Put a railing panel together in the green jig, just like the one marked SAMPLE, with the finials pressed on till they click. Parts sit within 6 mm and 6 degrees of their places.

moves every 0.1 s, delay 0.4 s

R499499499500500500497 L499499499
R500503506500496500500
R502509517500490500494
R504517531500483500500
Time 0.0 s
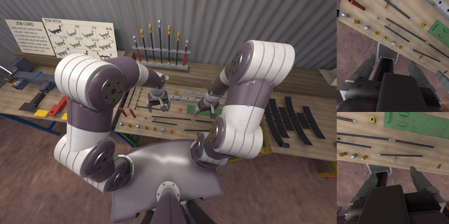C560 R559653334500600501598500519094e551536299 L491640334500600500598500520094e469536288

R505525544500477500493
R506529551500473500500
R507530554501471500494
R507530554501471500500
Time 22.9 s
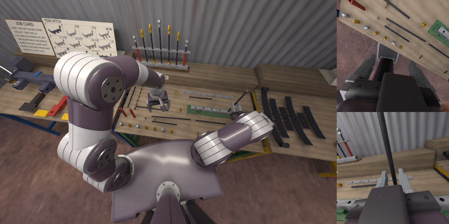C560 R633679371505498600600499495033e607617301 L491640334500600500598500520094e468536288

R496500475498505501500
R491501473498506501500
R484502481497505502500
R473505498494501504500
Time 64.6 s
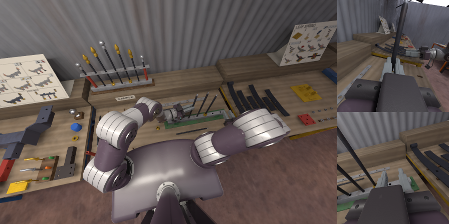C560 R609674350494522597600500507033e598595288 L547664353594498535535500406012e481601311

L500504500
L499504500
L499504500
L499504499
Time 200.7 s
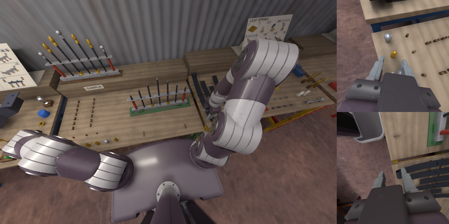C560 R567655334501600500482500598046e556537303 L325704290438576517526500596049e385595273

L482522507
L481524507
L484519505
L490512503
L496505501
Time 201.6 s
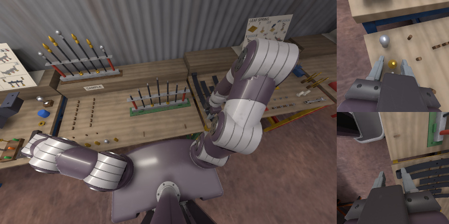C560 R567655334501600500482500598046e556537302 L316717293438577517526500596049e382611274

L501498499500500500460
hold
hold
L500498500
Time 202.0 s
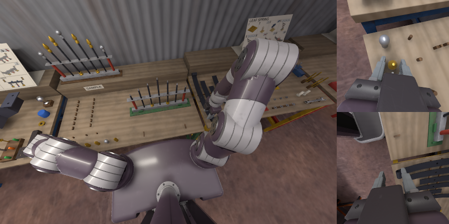C560 R567655334501600500482500598046e556537303 L315717293438577517526500596026e382612274

hold
hold
hold
L501493499
L501487499
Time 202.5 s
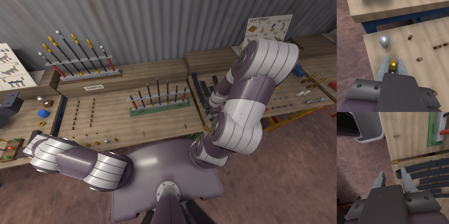C560 R567655334501600500482500598046e556537303 L315717293438577517526500596024e382611274

L501479500
L504473501
L515471505500502500500
L530474511500504500500
L544478517500506500500
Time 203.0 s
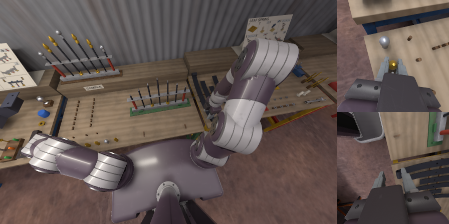C560 R567655334501600500482500598046e556537303 L315716293438577517526500596024e382609274

L554483520500508500500
L559486522500510500500
L560487523500511500500
L560487524500512500500
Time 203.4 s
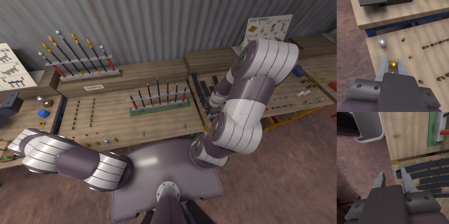C560 R567655334501600500482500598046e556537303 L319705295438577518528500596024e385597276

L561486524500513499500
L561486523501514499500
L561486523501515500500
L561485524501517500500
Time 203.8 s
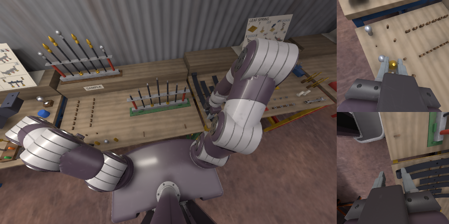C560 R567655334501600500482500598046e556537303 L344698304441576526541501591024e393586282

L561484524500518500500
L560483525500519499500
L560481525500519499500
L558477526501519500500
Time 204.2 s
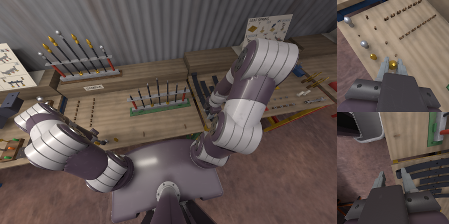C560 R567655334501600500482500598046e556537302 L369692314447576537558500582024e404579290

L555473526501520500500
L548467530501519499500
L542462534501518499500
L539461538500517500500
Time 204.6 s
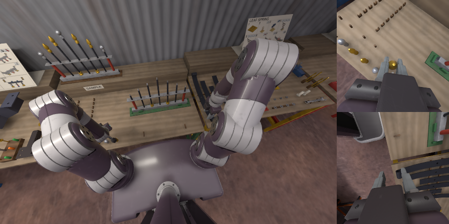C560 R567655334501600500482500598046e556537302 L391686323457577547574501567024e418571297

L538462540500516500500
L536463542501514499500
L535464543501513499500
L535464544500513500500
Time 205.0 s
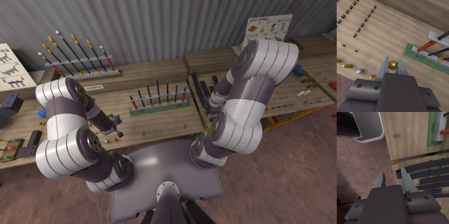C560 R567655334501600500482500598046e556537302 L414671337472576559591501542024e433558298

L535464544500512500500
L535465543501511499500
L534467542501510499500
L531474538501509500500
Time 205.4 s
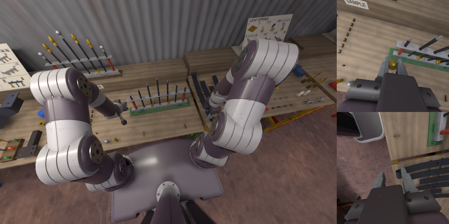C560 R567655334501600500482500598046e555537302 L429657354484576563597501523024e443548294

L526484532501507500500
L518498521501504500500
L509509509
L504508502
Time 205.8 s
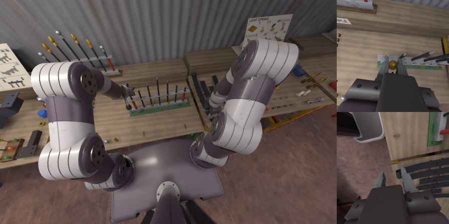C560 R567655334501600500482500598046e555537302 L442645370493576564600501509024e449543294

hold
hold
hold
hold
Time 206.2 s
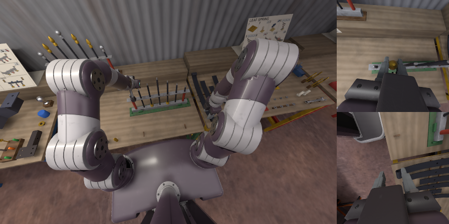C560 R567655334500600500482500598046e555537302 L451642382498576565600501501024e452545299

hold
L499499499
L498499498
hold
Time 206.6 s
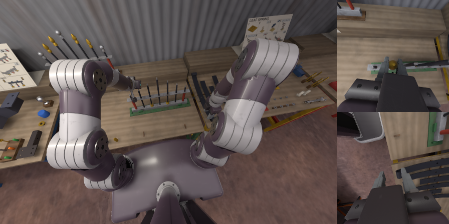C560 R567655334500600500482500598046e555537302 L451643382498576565600501501024e452546299

hold
hold
L500500499
L500501500
L501501500
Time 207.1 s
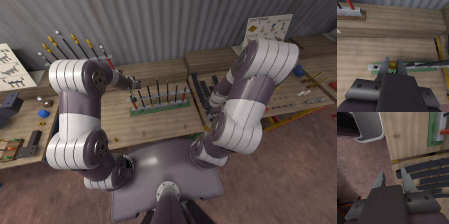C560 R567655334500600500482500598046e555537302 L451643382498576565600501501024e452546299

L501501500
L500502500
L500503500500501500500
L500504499
L500504498
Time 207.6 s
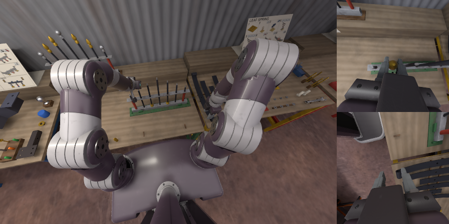C560 R567655334500600500482500598046e555537302 L451643383498576565600501501024e452546300

L500504499
L500504499
L499505499
L499505498
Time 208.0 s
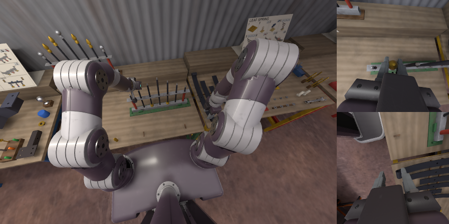C560 R567655334500600500482500598046e555537302 L451645383499576565600501501024e452548301

L499504498
L500504499
L500504499
L500505499
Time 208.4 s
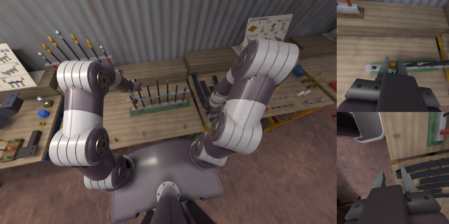C560 R567655334500600500482500598046e555537302 L451648383499576565600501501024e452549302

L499507498
L499509498
L499511498
L499513498
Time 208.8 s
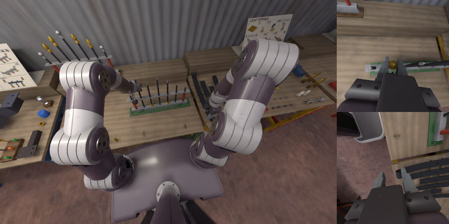C560 R567655334500600500482500598046e555537302 L451649383499576565600501501024e452550303

L499515498
L499500500499500500500
L499500498
L499500501
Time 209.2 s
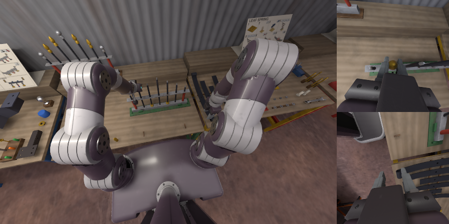C560 R566655335500600500482500598046e555537303 L451650384499574567600501501024e452551305

hold
hold
hold
L499500498499500500517
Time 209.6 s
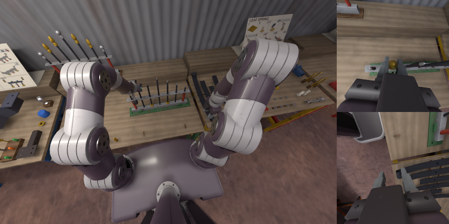C560 R567655334500600500482500598046e555537302 L451649384499575566600501501024e452551304

L499500497498500500500
hold
hold
L500499499
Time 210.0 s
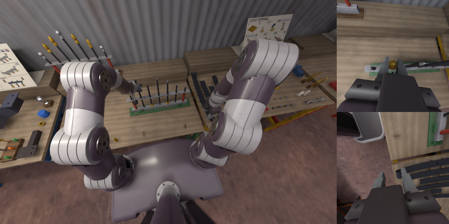C560 R567655334500600500482500598046e555537302 L451650384499575566600501501024e452551304

hold
hold
hold
hold
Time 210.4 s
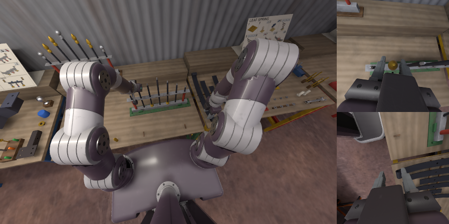C560 R567655334500600500482500598046e555537302 L451650383499576565600501501041e452550303

hold
hold
hold
hold
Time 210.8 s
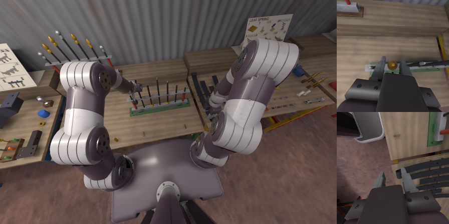C560 R567655334500600500482500598046e555537302 L451650383499576565600501501041e452550303

hold
hold
hold
hold
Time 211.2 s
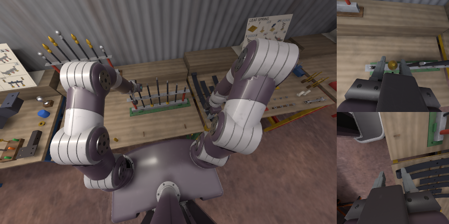C560 R567655334500600500482500598046e555537302 L451650383499576565600501501041e452550304

L499490489
L498480479500499500500
L493477470500498500500
L487483466500497500500
L476499466500494499500
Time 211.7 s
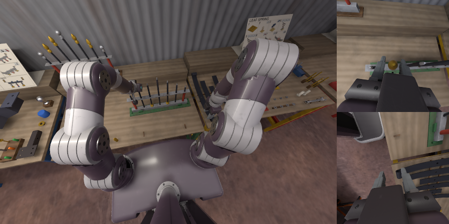C560 R567655334500600500482500598046e555537302 L451650383499576565600501501041e452550304

L466517468500491499503
L458528466499488500500
L454532464499486500500
L453533461500485500500
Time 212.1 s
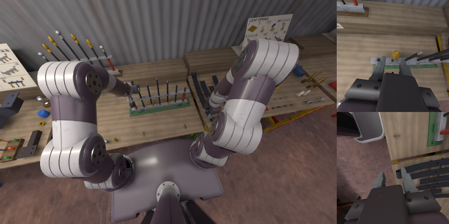C560 R567655334500600500482500598046e555537302 L449642372497576565600501503041e451543293

L452533460500484501500
L452533459500483501500
L452533460500483501500
L452533460499482500500
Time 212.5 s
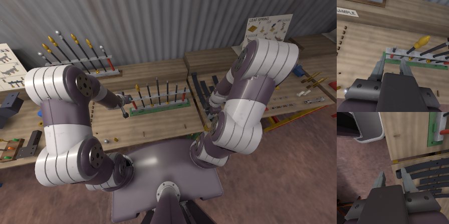C560 R567655334500600500482500598046e556537302 L435650360490576564599500516044e445545292

L452533459499481500503
L452532459500480501500
L453532458500480501500
L453533458499480501500
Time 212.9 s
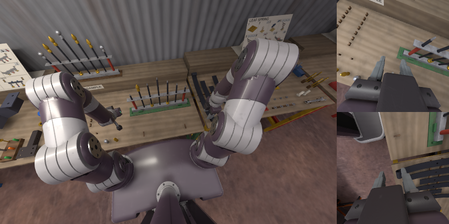C560 R567655334500600500482500598046e556537302 L413666342474576560592500540044e433554295

L453533458499480501500
L453532459500481501500
L454531458500481500500
L456531459499482500500
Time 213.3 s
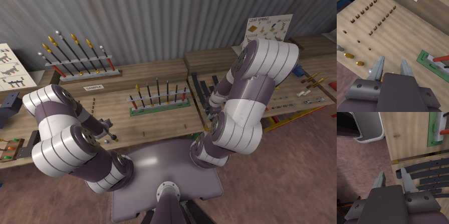C560 R567655334500600500482500598046e556537302 L393680326460576550578499563047e418566295

L458530461499483500500
L467523468500486501500
L477515477500490501500
L488507488
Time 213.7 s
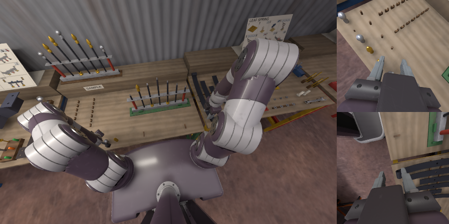C560 R567655334500600500482500598046e556537302 L374694309448577538558499581047e403580288

hold
L500499499
hold
hold
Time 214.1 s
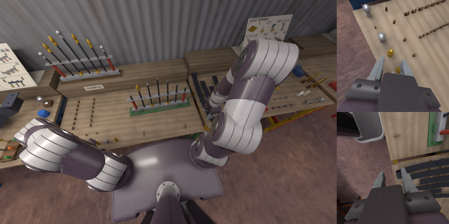C560 R567655334501600500482500598046e556537303 L360704297442577527541499591047e395591280

hold
L501499500
hold
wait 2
L495507503
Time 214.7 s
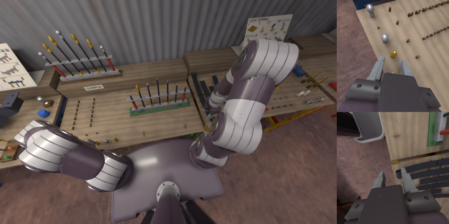C560 R567655334501600500482500598046e556537303 L359705296441577526540500592047e394591280

L488515507
L482522509
L481523509
L485519506
L491512503
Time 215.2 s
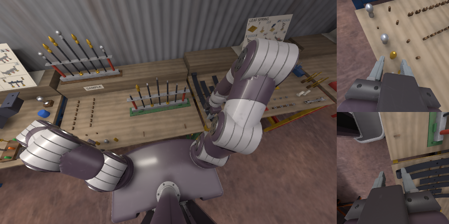C560 R567655334500600500482500598046e556537303 L357707297441577526540500592047e394593280

L496505501
hold
hold
L501499500500500500460
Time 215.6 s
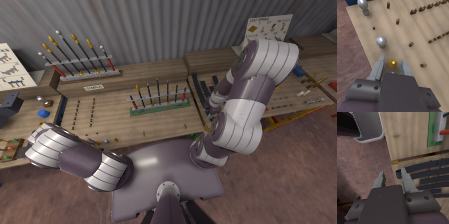C560 R567655334501600500482500598046e556537302 L350716300441577526540500592047e392602282

L500499500500500500460
L500499499500500500460
L500499499500500500490
L501499499500500500490
L501499500500500500490
